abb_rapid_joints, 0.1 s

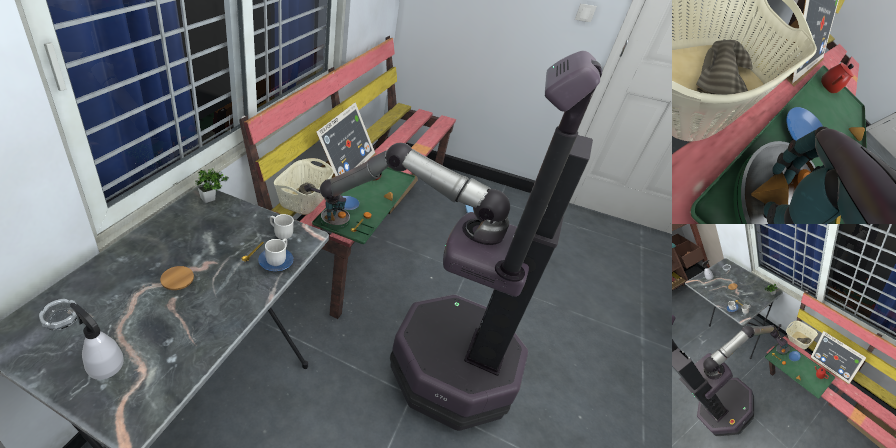R joints 5 80 6 51 -55 54 113, 703 -133 539, 0 0 -100, 16 -99 0, 28, tips 15 18 125, 24 63 126, 7 60 126, -10 42 58, -22 41 52. Torso joints 501. Base. Camera -7 1347 1771, 33 -71 -62, -88 -46 7
MoveAbsJ [4.9,79.9,5.7,51.5,-55.3,53.5,112.8], vmax, fine, tool0;
g_MoveTo 28.1;
Set_thumb [15.1,18.5,124.7];
Set_index [23.9,63.4,125.8];
Set_middle [6.5,59.8,125.9];
Set_ring [-10.0,42.5,57.5];
Set_little [-22.1,40.7,52.3];
Set_torso [500.7];
Set_base [0.0,0.0,0.0];

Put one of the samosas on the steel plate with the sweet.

g_MoveTo 14.1;
Set_thumb [14.1,18.5,124.7];
Set_index [23.9,62.4,125.8];
Set_middle [6.5,58.8,125.9];
Set_ring [-10.3,42.4,56.7];
Set_little [-21.8,40.6,52.4];
Set_base [0.0,0.1,0.0];
